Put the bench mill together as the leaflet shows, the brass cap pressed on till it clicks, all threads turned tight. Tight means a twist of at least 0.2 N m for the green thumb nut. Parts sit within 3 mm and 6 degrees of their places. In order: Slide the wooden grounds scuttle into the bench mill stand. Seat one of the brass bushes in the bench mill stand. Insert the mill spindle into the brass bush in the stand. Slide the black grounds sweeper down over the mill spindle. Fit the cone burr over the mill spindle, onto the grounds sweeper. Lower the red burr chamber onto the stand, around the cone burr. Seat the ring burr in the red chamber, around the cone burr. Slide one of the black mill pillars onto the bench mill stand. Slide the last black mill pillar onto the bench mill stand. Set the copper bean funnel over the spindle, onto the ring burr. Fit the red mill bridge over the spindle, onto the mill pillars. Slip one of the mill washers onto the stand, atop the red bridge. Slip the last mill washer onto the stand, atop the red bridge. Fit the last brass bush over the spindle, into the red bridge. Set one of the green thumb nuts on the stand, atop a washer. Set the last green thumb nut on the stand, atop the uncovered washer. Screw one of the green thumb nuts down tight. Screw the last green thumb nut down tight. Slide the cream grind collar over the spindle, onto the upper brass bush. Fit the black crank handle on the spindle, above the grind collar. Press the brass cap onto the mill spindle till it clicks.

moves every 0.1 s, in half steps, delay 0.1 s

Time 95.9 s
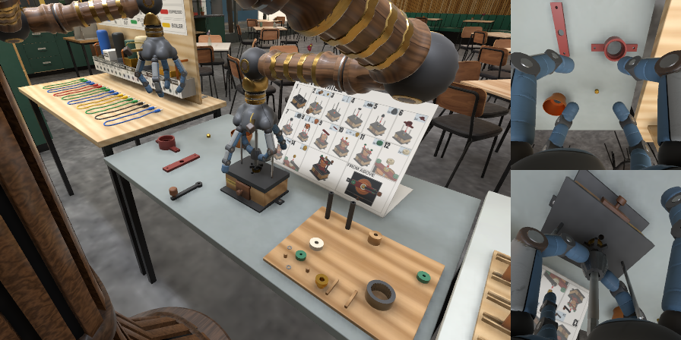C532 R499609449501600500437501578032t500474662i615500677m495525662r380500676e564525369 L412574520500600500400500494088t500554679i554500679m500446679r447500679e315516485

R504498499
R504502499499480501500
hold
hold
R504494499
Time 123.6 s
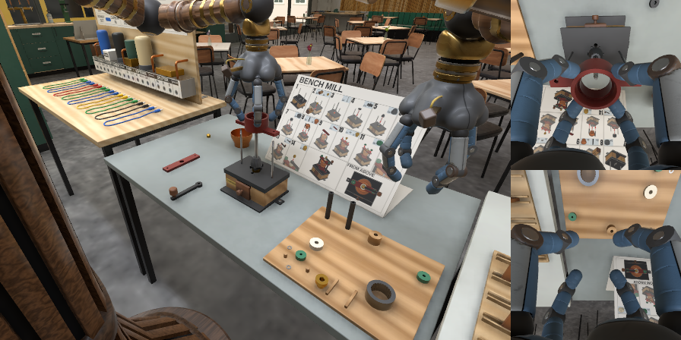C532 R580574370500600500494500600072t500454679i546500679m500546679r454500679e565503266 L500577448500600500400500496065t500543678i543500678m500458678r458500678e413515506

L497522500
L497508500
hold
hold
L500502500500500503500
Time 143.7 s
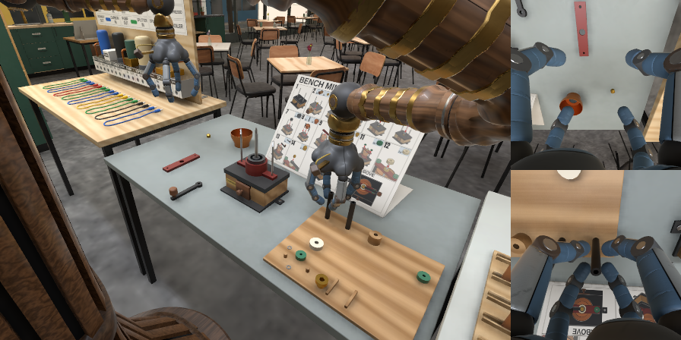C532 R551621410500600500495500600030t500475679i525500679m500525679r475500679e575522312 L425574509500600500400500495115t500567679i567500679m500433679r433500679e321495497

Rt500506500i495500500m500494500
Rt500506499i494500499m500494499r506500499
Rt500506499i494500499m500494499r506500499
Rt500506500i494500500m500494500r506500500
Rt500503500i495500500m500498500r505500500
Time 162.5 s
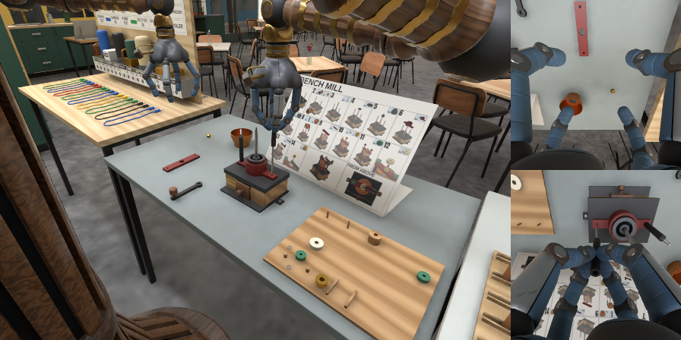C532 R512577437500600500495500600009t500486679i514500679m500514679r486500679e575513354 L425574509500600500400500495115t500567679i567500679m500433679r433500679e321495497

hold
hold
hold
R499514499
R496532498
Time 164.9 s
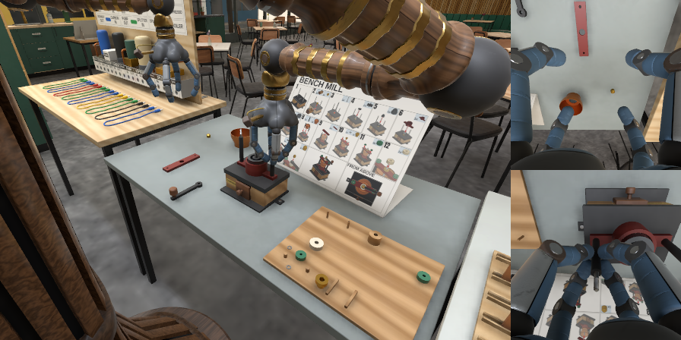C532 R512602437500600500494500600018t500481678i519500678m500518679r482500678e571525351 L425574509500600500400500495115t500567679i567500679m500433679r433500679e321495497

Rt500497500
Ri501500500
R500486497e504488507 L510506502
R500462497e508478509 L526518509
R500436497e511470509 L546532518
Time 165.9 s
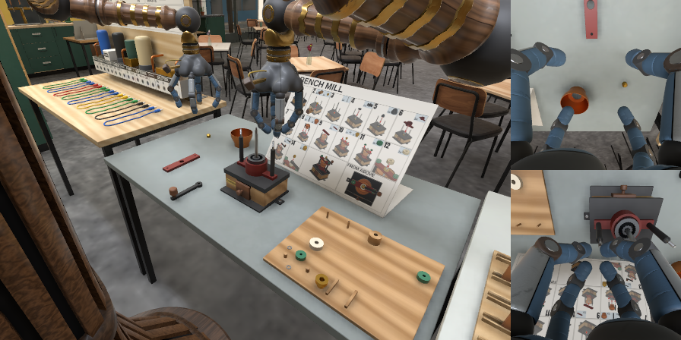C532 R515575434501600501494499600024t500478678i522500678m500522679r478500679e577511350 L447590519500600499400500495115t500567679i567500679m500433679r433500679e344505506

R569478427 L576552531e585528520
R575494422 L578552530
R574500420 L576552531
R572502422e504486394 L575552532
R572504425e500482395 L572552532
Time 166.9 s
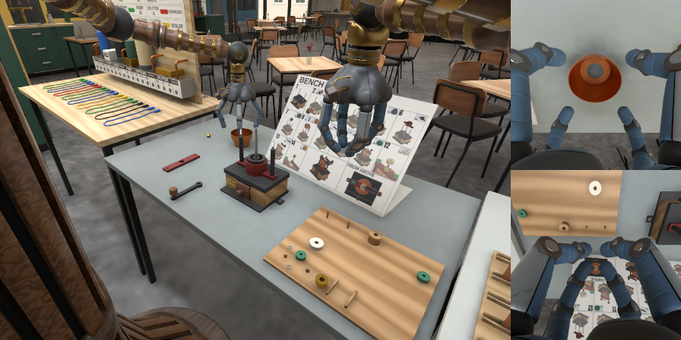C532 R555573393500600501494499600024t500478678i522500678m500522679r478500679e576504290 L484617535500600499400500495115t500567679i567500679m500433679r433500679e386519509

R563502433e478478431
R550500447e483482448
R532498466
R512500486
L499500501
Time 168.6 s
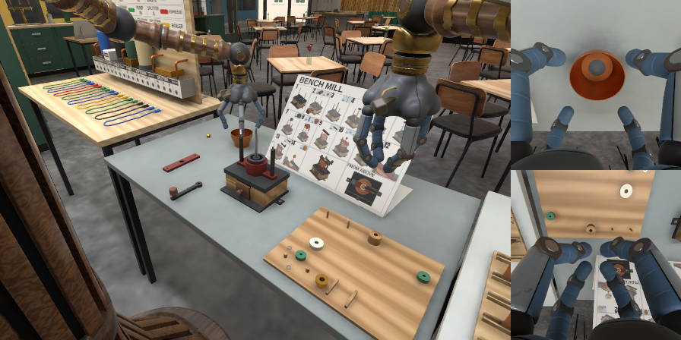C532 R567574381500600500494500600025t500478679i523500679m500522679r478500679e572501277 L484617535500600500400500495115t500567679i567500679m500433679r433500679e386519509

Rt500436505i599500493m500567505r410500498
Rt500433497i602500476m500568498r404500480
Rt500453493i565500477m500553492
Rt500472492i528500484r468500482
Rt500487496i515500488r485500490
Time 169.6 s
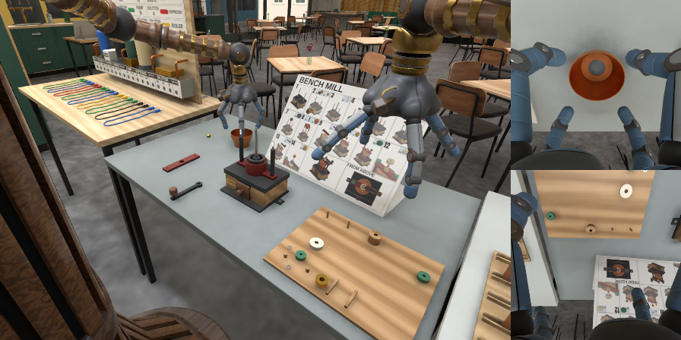C532 R567574381500600501494500600184t500400679i645500658m500604679r354500658e572501277 L484619535500600500400500495115t500567679i567500679m500433679r433500679e387519509

Rt500505500m500488500 L497534500
Rm500489500 L497528500
Rt500504500m500489500 L497520500
Rt500506500m500489500 L497512500
Rt500507500m500489500
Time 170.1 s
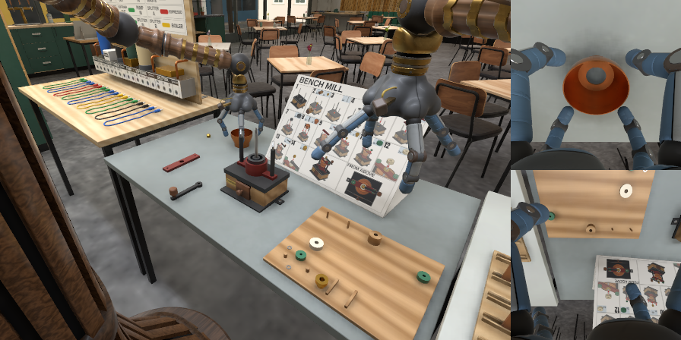C532 R567574381500600500494500600158t500409679i646500657m500587679r354500658e572501277 L484627535500600500400500495115t500567679i567500679m500433679r433500679e388523507

Rt500508500m500488500
Rt500508500m500488500
Rt500507500m500488500
Rt500507500m500488500 Lt500497500i497500500m500503500r503500500
Rt500508500m500488500 Lt500495500i495500500m500505500r505500500
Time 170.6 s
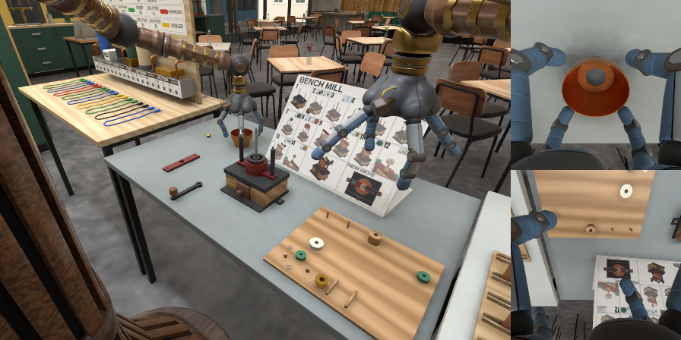C532 R567574381500600500494500600129t500421679i646500657m500569679r354500658e572501277 L484627535500600500400500495115t500567679i567500679m500433679r433500679e388523507

Rt500508500m500488500
Rt500509500m500488500 Lt500495500i495500500m500505500r505500500
Rt500511500m500488500 Lt500495500i495500500m500506500r505500500
Rt500512499m500487498 Lt500495500i495500500r505500500
Rt500512499m500487493 Lt500495500i494500500m500506500r505500500
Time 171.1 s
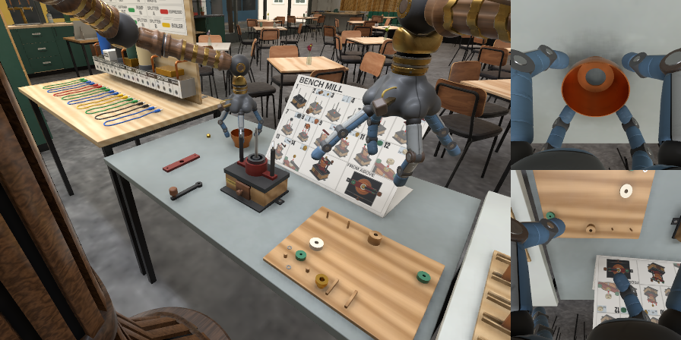C532 R567574381500600500494500600097t500435679i646500657m500552679r354500658e572501277 L484627535500600500400500495100t500559679i560500679m500440679r440500679e388523507

Rt500513500m500488490 Lt500495500i494500500m500506500r505500500
Rt500512500m500489487 Lt500495500i494500500m500506500r505500500
Rt500512497m500489490 Lt500501500i499500500m500501500r505500500
Rt500512490m500489494 Lt500497499i494500498m500506498r505500499
Rt500511489m500490498 Lt500490498i485500496m500515496r513500497
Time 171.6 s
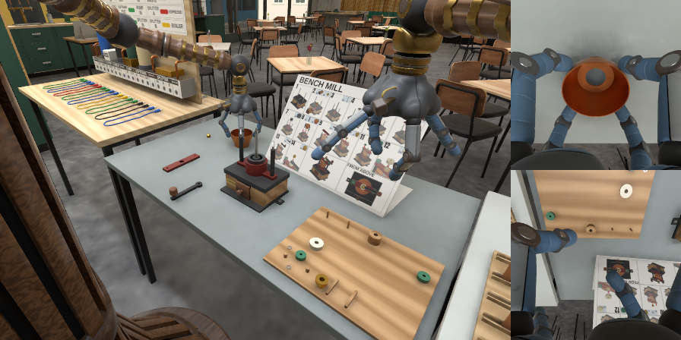C532 R567574381500600501494500600058t500455677i646500657m500533664r354500658e572501277 L484627535500600500400500495093t500556679i556500680m500444680r444500679e388523507

Rt500512488m500489499 Lt500484496i477500493m500523493r521500494
Rt500511493m500494500 Lt500483495i476500493m500524493r523500493
Rt500508496m500494500
Rt500506499
Rt500504499
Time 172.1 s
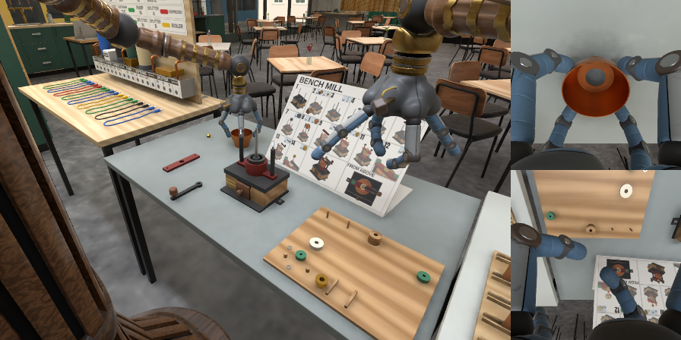C532 R567574381500600500494500600030t500472663i646500657m500521663r354500658e572501277 L484627535500600500400500495089t500554679i554500679m500445679r446500679e388523507

Rt500504499
Rt500505500
Rt500505500
Rt500505500 L499492499
Rt500501499i500500501m500497498r501500500 L499472499
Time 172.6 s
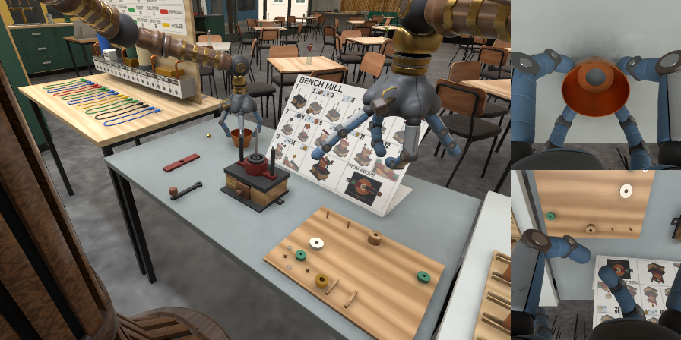C532 R567574381500600500494500600021t500479663i646500657m500519663r354500658e572501277 L484627535500600500400500495089t500554679i554500679m500445679r446500679e388523507

Rt500502498i497500503m500494496r503500502 L499450493
Rt500501500i500500501m500500499r500500499 L505434466e494470514
Rm500502501 L509428438e494468514
L511430420e498476510
Ri501500499r499500500 L512434414e504482507
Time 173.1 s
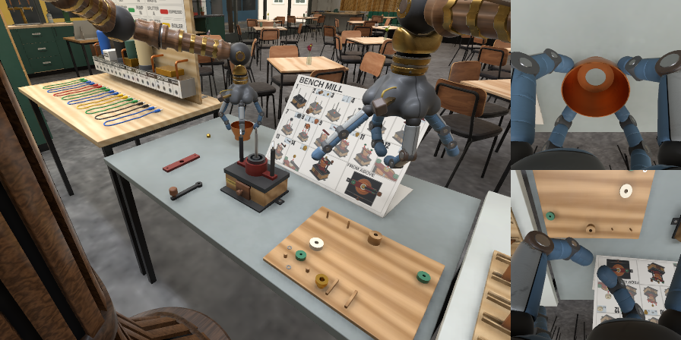C532 R567574381500600500494500600017t500481662i645500658m500518662r355500658e572501277 L485612526501600501400501495089t500554679i554500679m500445679r446500679e384516510

L515438412e511484506
L516438413e517482507
L515436412
L513436413
L513436413
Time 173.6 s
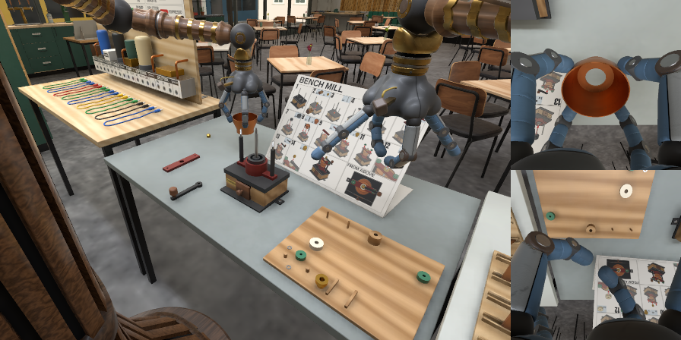C532 R567574381500600500494500600018t500481663i646500657m500519662r354500658e572501277 L490595502501600501400501495089t500554679i554500679m500445679r446500679e386511512

L515436412e537478505
L515436412
L513436413
L515438412
L513436413
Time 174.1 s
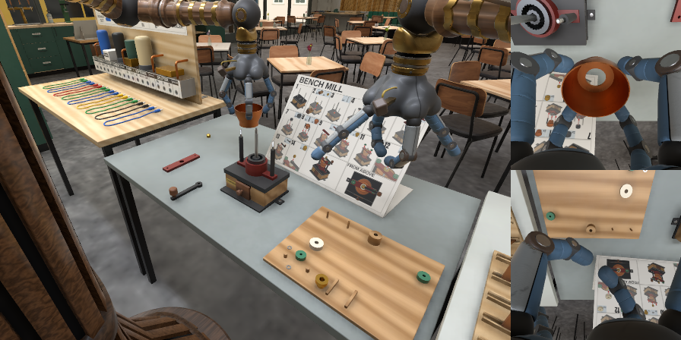C532 R567574381500600500494500600018t500481663i646500657m500519662r354500658e572501277 L494578479501600501400501495089t500554679i554500679m500445679r446500679e396506512

L513436413e557476497
L513438413e563474495
L513446410e569482490
L512462414e567488485
L508498440
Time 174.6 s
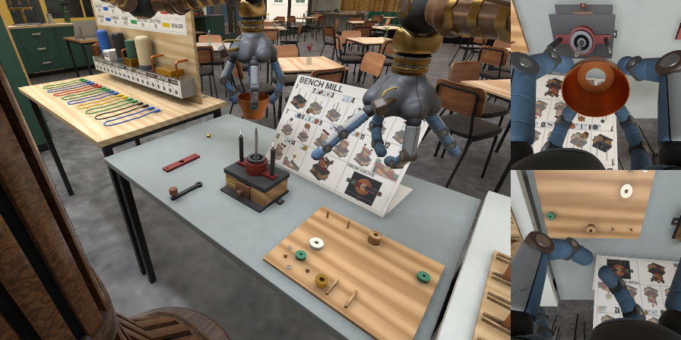C532 R567574381500600500494500600018t500481663i646500657m500519662r354500658e572501277 L498562455501600501400501495089t500554679i554500679m500445679r446500679e413501511

L503530470
L499528490
hold
hold
L496498498
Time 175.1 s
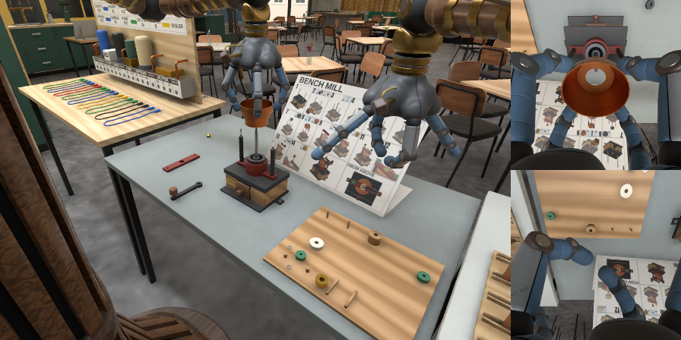C532 R567574382500600500494500600018t500481663i646500657m500519662r354500658e572501277 L499566448500600500400500495089t500554679i554500679m500445679r446500679e415504509

hold
Li477499493r522502493
hold
L499500501
hold
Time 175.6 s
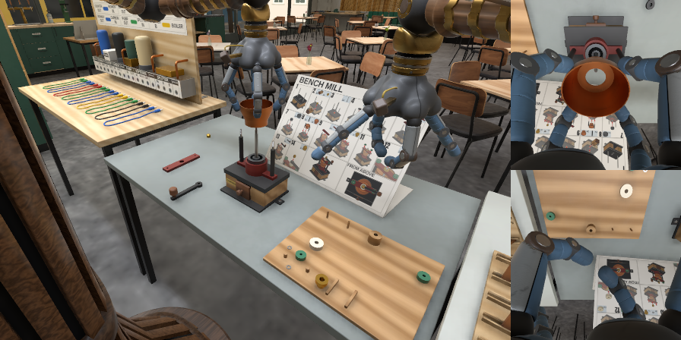C532 R567574381500600501494499600018t500481663i646500657m500519662r354500658e572501277 L499567448500600500400500495089t500554679i554500679m500445679r446500679e415504509

L497498500
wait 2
L497514500
L497532500
L494546500
L496554501
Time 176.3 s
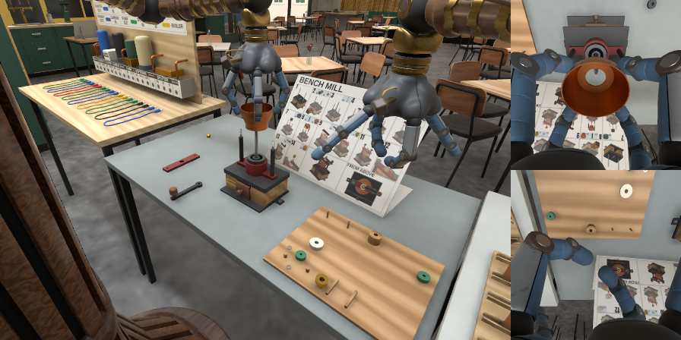C532 R567574381500600501494499600018t500481663i646500657m500519662r354500658e572501277 L500572448500600500400500495089t500554679i554500679m500445679r446500679e414508508

L497560500e496528493
L499560499e498528491
L497558500e498526491
L496558498e495528491
L496550501e498524491
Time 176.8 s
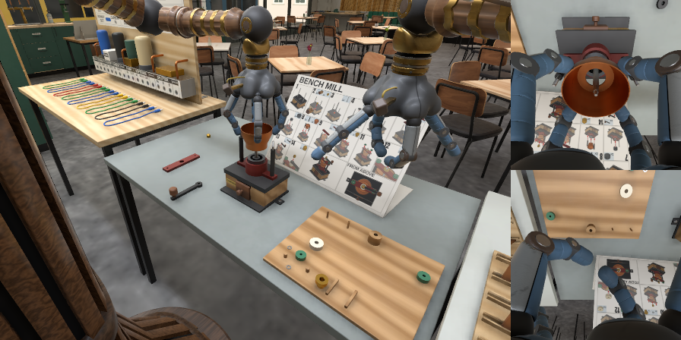C532 R567574381500600501494499600018t500481663i646500657m500519662r354500658e572501277 L500589449500600500400500495089t500554679i554500679m500445679r446500679e413516506

L497538500
L497526500
L497516500
hold
hold
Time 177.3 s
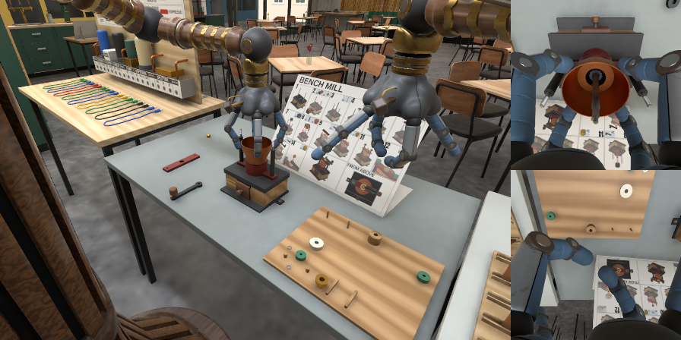C532 R567574381500600501494499600018t500481663i646500657m500519662r354500658e572501277 L500598449500600500400500495089t500554679i554500679m500445679r446500679e412519505

Li477501493r522500493
hold
L496500498t500488497i483500496m501518496r517500496
Lt500496499i494500499m500506499r506500499
L497498500t500501500i500499500m499500500r500501500
Lt500501500i501500500m500499500r499501500
Lt500502500i502500500m500498500r498500500
Lt500502500i502500500m500498500r498500500
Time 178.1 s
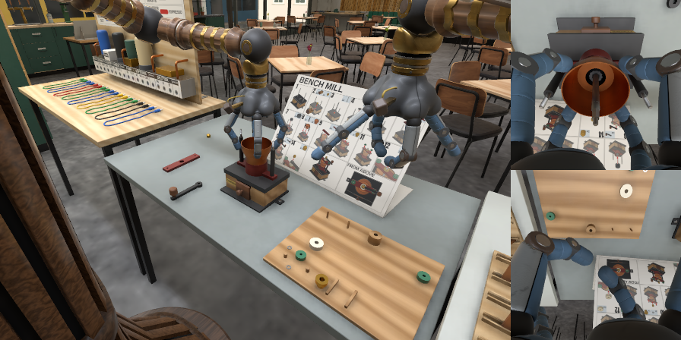C532 R567574381500600501494499600018t500481663i646500657m500519662r354500658e572501277 L500598448500600500400500495095t500557679i557500679m500443679r443500679e412519505

Lt500506500i505500500m500495500r495500500
Lt500505500r495500500
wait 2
L497496500
L497480500
L497462500
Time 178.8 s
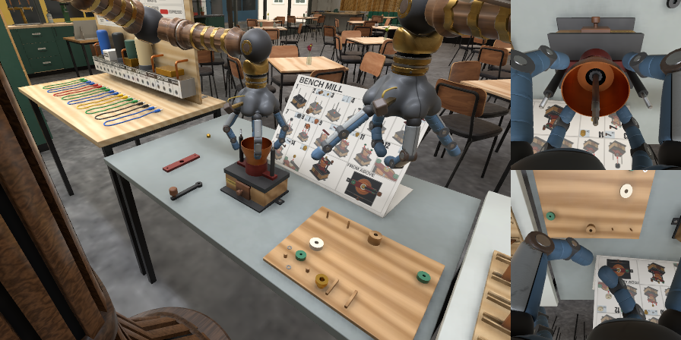C532 R567574381500600501494499600018t500481663i646500657m500519662r354500658e572501277 L499597449500600500400500495103t500562679i561500679m500439679r439500679e412519505

L497454500
L497456500
L496472498
L497490500
Le506492500
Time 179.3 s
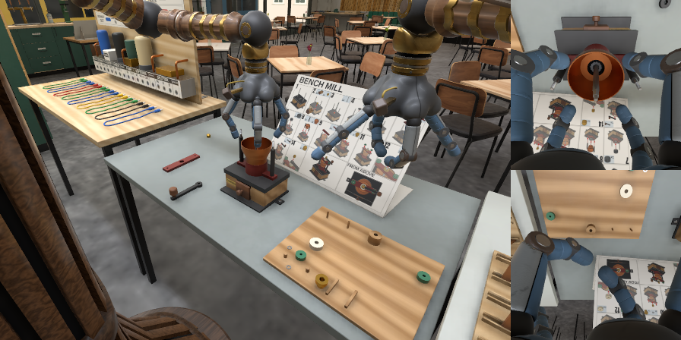C532 R567574381500600501494499600018t500481663i646500657m500519662r354500658e572501277 L499587448501600500400501495103t500562679i561500679m500439679r438500679e412515506

hold
hold
Li501500500r499500500
Lt500507502i512500502m500493501r488500502
Lt500519504i536500501m500477503r464500502
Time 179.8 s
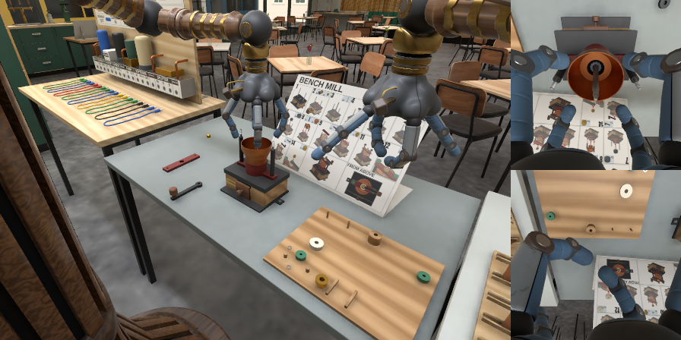C532 R567574381500600501494499600018t500481663i646500657m500519662r354500658e572501277 L499588448500600500400500495106t500563679i564500679m500437679r436500679e413514506

Lt500538502i565500491m500462502r435500491
Lt500538499i564500483m500461499r437500483
Lt500525497m500473496r459500483
Lt500513497i520500487r480500487
Lt500507498i513500490r487500490
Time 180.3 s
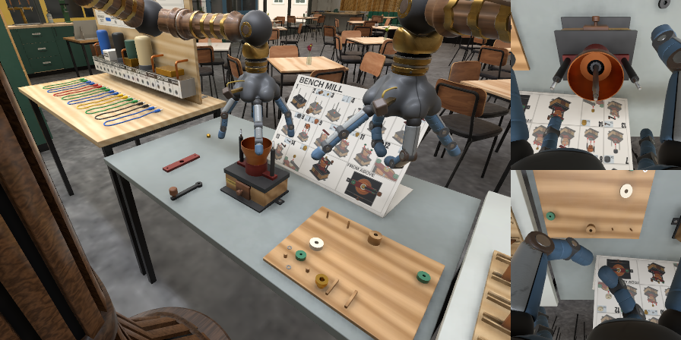C532 R567574381500600501494499600018t500481663i646500657m500519662r354500658e572501277 L499588448500600500400500495195t500607680i637500665m500392679r364500665e413514506

Lr490500492
Lt500499499m500500499
Lt500490503m500510503
Lt500485505
Lt500485505m500510503
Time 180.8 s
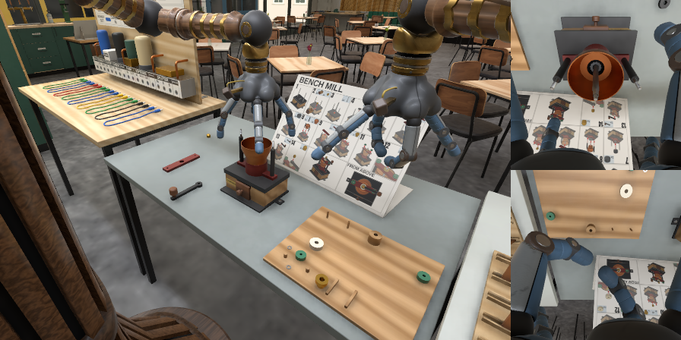C532 R567574381500600501494499600018t500481663i646500657m500519662r354500658e572501277 L499588448500600500400500495185t500602681i645500658m500397680r354500658e413514506

Lt500485504m500510502
Lt500485503m500510502
Lt500485503m500510502
Lt500485502m500510502
Lt500485501m500510501
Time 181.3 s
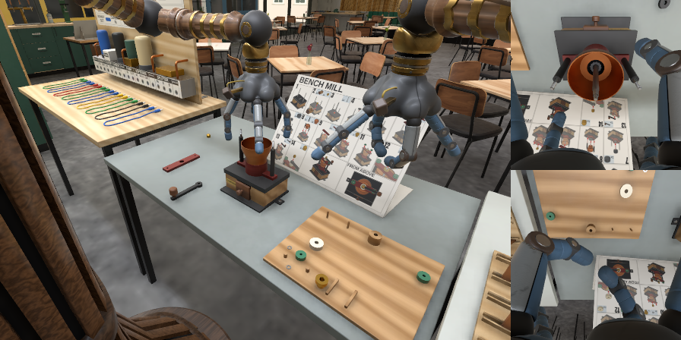C532 R567574381500600501494499600018t500481663i646500657m500519662r354500658e572501277 L499588448500600500400500495147t500578687i645500658m500412684r354500658e413514506

Lt500485501m500510501
Lt500485500m500510501
Lt500485499m500510500
Lt500484498m500510500
L497496500t500485494m500487497
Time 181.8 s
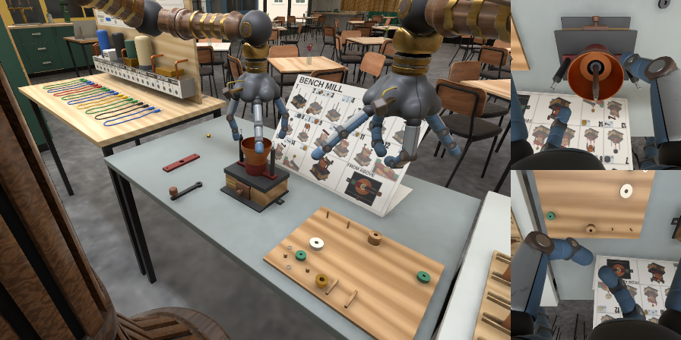C532 R567574381500600501494499600018t500481663i646500657m500519662r354500658e572501277 L499588448500600500400500495108t500554686i645500658m500427684r354500658e413514506

L497478503t500484483m500481495
L492458509500502500500t500486480m500487495
L485464537500508500500t500490483m500499496
L477486567500516500500t500495492m500507498
L467516583500520500500t500499498m500510499e438486518
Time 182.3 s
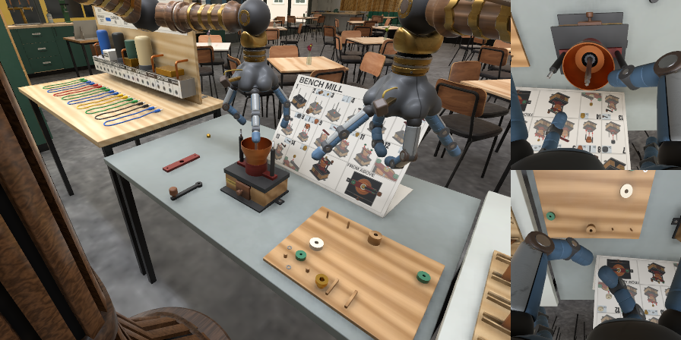C532 R567574381500600501494499600018t500481663i646500657m500519662r354500658e572501277 L497581456500600500400500501098t500534664i645500658m500416679r354500658e407510509

L463538584500520500500m500512500e433494515
L452550575500520500500m500513500e430504509
L440556562500520500500m500512500e425508506
L431556551500520500500t500501500m500512500
L424556544500520500500t500502503m500512500
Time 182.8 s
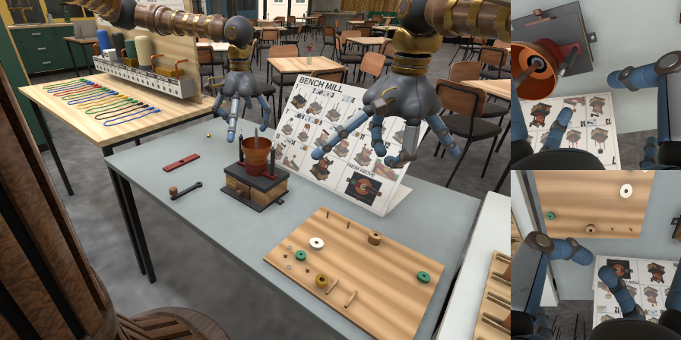C532 R567574381500600501494499600018t500481663i646500657m500519662r354500658e572501277 L483595476500600500402500521081t500534664i645500658m500433679r354500658e386511512

L419556538501520499500t500505506m500512500
L416554535503520500500m500512500e422502494
L415554531501520501500m500512500e427496493
L415554528500520500500t500501501m500512498e427496490
L414554524500520500500m500512494
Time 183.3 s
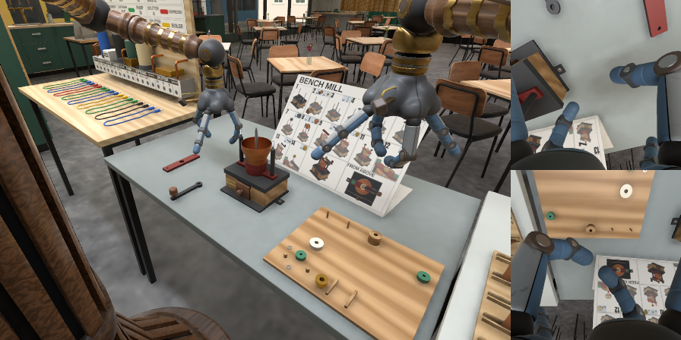C532 R567574381500600501494499600018t500481663i646500657m500519662r354500658e572501277 L461611485501600500409500540069t500539670i645500658m500451678r354500658e363511510

L412552522500520500500m500511490
L412552522500520500500m500511486
L412552522501518501500t500498499m500501500
L412552522501518501500t500493495i498500501m500505500r503500503
L417550521500518500500t500497496i501500499m500504496r499500500e448486484
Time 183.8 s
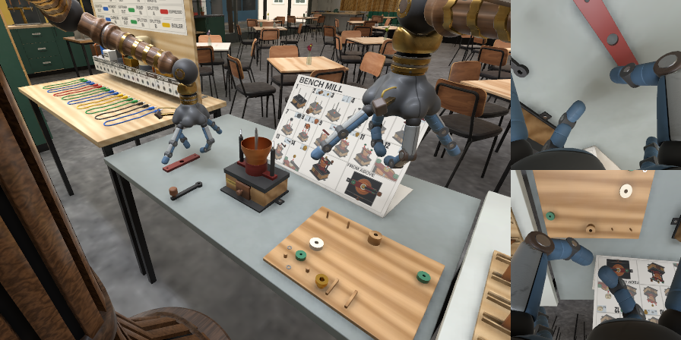C532 R567574381500600501494499600018t500481663i646500657m500519662r354500658e572501277 L437626491500600500418500557055t500537669i645500659m500462670r354500658e344510505

L430542517500516500500t500497495m500503494
L445532514500512500500t500499497m500501495r499500499
L470516505t500498497i503500497m500501498
L490504501t500498499m500502499
L499500499501500501500t500500501m500503498
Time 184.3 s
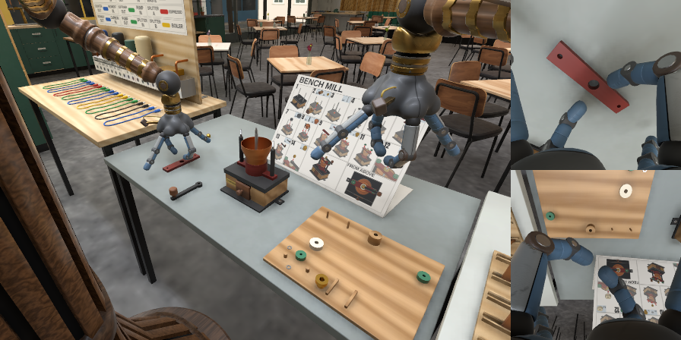C532 R567574382500600500494500600018t500481663i646500657m500519662r354500658e572501277 L425633495501600500423501564046t500533663i643500660m500468663r356500659e336508502

Lt500496499i499500500m500508496r501500501
L500500497t500499500i503500497m500501500r498500498
L502514496t500498498i502500498m500504498r499500499
L503530492500502500500t500501500i508500493m500496502r497500497
L503532495i505500496
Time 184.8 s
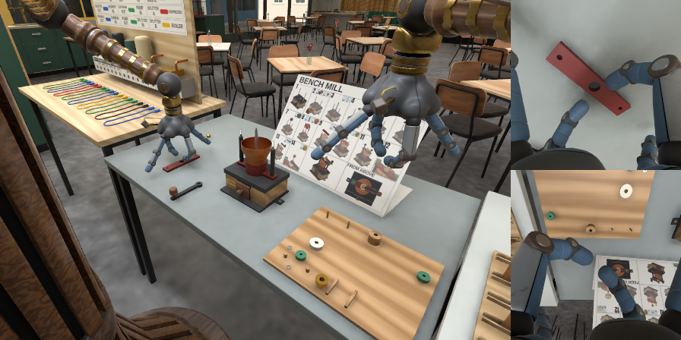C532 R567574381500600500494500600018t500481663i646500657m500519662r354500658e572501277 L426637494500600500424500565039t500531662i641500662m500472661r357500660e338511502

L501526499500502500500i505500496
L499516499r496500496
hold
Li501500499
Li502500498
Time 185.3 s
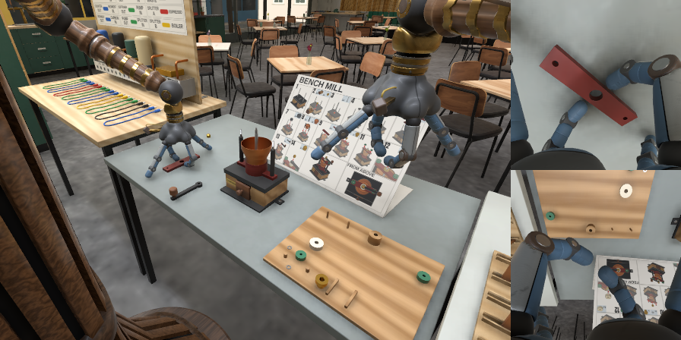C532 R567574381500600500494500600018t500481663i646500657m500519662r354500658e572501277 L426640494500600500424500566043t500532663i644500659m500469662r357500660e339513501

hold
hold
hold
L501498499i503500497
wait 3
Lt500495500i502500498m500504500r497500497
hold
Lt500495500m500505500
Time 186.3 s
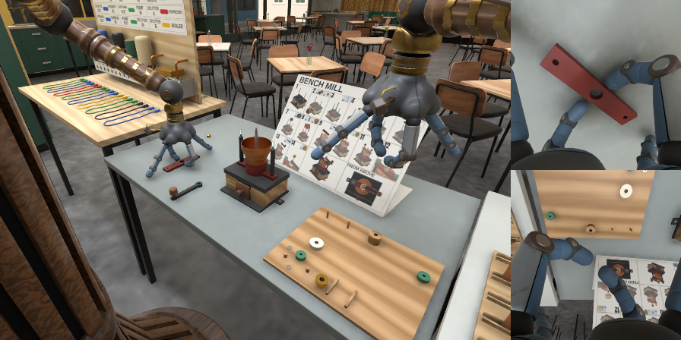C532 R567574381500600500494500600018t500481663i646500657m500519662r354500658e572501277 L427640494500600500424500566040t500529663i643500660m500470663r357500660e339513502

Lt500495500i503500497m500505500
Lt500495500m500505500
Lt500501500m500505500
Lt500500499m500501500
Lt500495497i502500498m500506496r498500498
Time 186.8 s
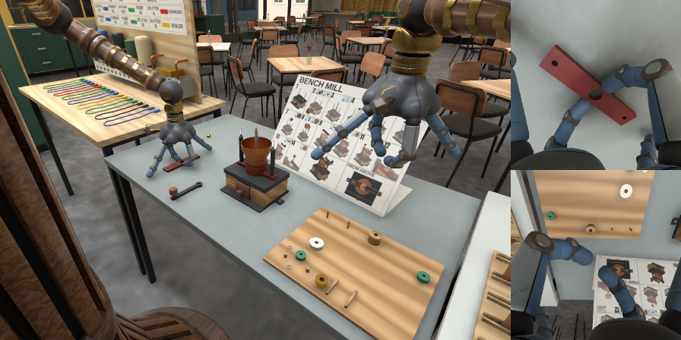C532 R567574381500600500494500600018t500481663i646500657m500519662r354500658e572501277 L427640494500600500424500566030t500525663i642500661m500476663r358500661e339513502

Lt500489494i499500501m500513491r502500501
Lt500487492i495500504m500518487r505500504
Li493500506r507500505
Lt500488492i492500506m500518487r505500504
Li493500505r505500503
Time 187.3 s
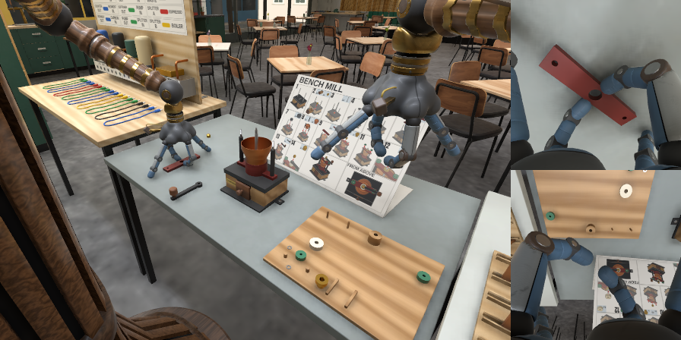C532 R567574381500600500494500600018t500481663i646500657m500519662r354500658e572501277 L427640494500600500424500566026t500522662i636500666m500477662r366500668e339513502

Li494500504r504500503
hold
L499492501r506500504
L500472500i497500502r504500503
L504448496501496499500
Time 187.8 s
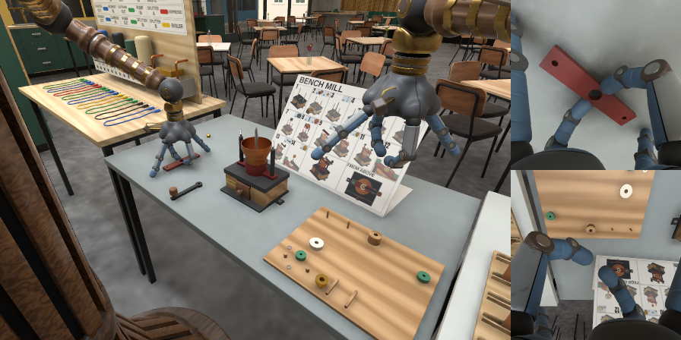C532 R567574382500600500494500600018t500481663i646500657m500519662r354500658e572501277 L427637494500600500424500566026t500522662i627500673m500477662r371500671e339511502

L513424491501490499500r501500501
L526414482500484500500
L546420470500474500500
L560430462500464500500
L569440460499460501500e552520516
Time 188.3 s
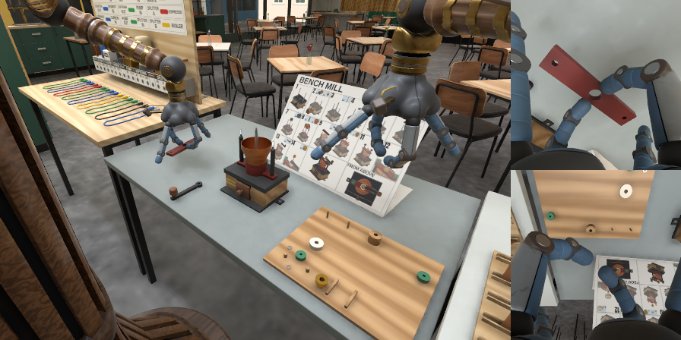C532 R567574381500600500494500600018t500481663i646500657m500519662r354500658e572501277 L436617488500600501413500549026t500522662i625500673m500477662r373500672e341507504

L572446457499458501500e562528515
L573446456500456500500e563530513
L572446454499456499500e569530511
R497498497 L570444456500458500500
L570446456500458500500
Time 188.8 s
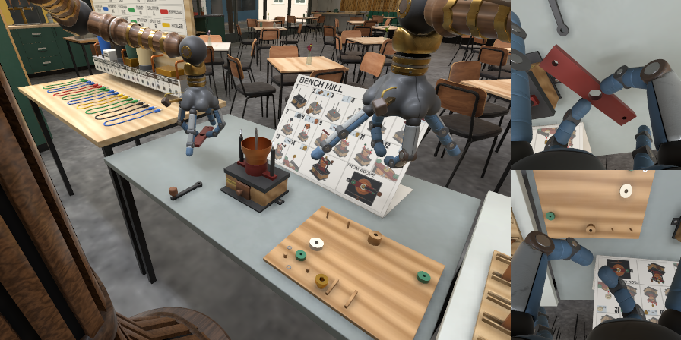C532 R567574381500600500494500600018t500481663i646500657m500519662r354500658e572501277 L456602476500600500400500509026t500522662i625500673m500477662r373500673e358515507

L570446456501458499500
L570446456501458499500
L570446456499458499500e591516502
L572446457499458499500e594510499
L570446456500458500500e594512497
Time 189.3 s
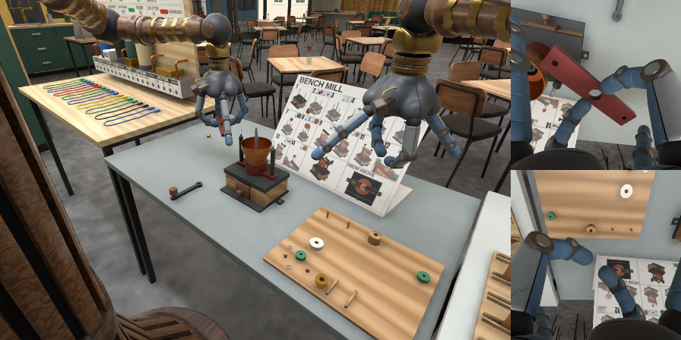C532 R567574381500600500494500600018t500481663i646500657m500519662r354500658e572501277 L477587464500600500405500468026t500522662i625500673m500477662r373500673e382520508

L569446457500458500500e599502494
L569446457500456500500e599466505
L569452457500456497500e598458501
L570470459500458497500e590486487
L557496465499466499500e569512478
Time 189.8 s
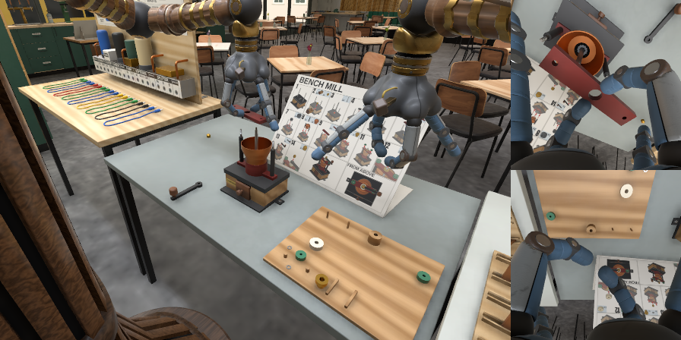C532 R567574381500600500494500600018t500481663i646500657m500519662r354500658e572501277 L497575452500600500426500432026t500522662i625500673m500477662r373500673e409516507

L531526480499480499500e536520481
L507534493500492497500
L497520500
hold
hold
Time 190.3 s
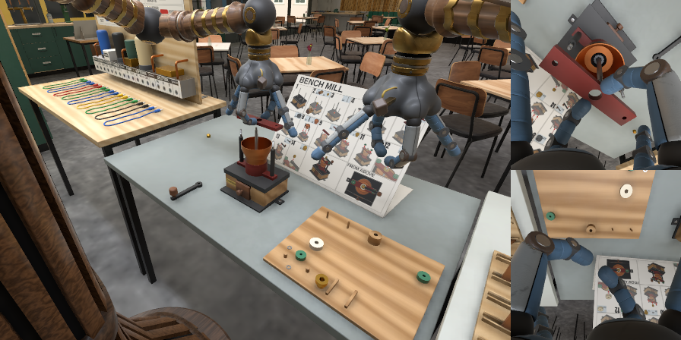C532 R567574381500600500494500600018t500481663i646500657m500519662r354500658e572501277 L501580450500600500433500426026t500522662i625500673m500477662r373500673e413520504

hold
L492506494
L485518489
L488532492
L493542498
